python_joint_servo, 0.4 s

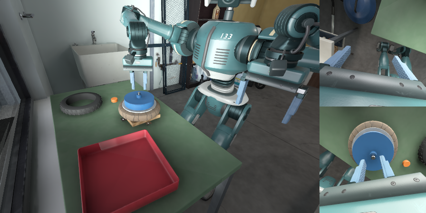R joints 112 29 -106 100 -72 83 16, 447 -99 142, 0 -1 -100, 77 -63 0, 37. L joints 101 77 -78 125 106 -108 50, 328 320 195, -2 1 -100, -1 -100 -1, 110. Torso joints 333. Base. Camera 781 415 412, -57 -64 -52, -76 65 3
right.servo_j([1.946, 0.511, -1.848, 1.743, -1.262, 1.441, 0.281])
right.gripper.move(0.037)
left.servo_j([1.766, 1.343, -1.357, 2.182, 1.854, -1.889, 0.878])
left.gripper.move(0.110)
torso.move(0.333)
base.move(0.000, 0.000, 0.000)

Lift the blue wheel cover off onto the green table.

right.servo_j([1.918, 0.512, -1.862, 1.748, -1.291, 1.415, 0.283])
